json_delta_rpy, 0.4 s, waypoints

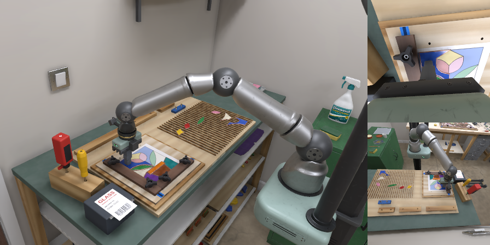R 621 326 51, 0 0 -100, 1 -100 0, 0. Base. Camera -21 929 762, 47 -72 -51, -80 -59 8

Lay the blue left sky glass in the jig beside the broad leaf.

{"arm": {"position": {"x": -3.0, "y": 3.3, "z": -0.9}, "rotation": {"roll": 0.1, "pitch": 0.2, "yaw": 0.1}}, "base": {"forward": 0.0, "left": 0.6, "turn_left": 0.0}}
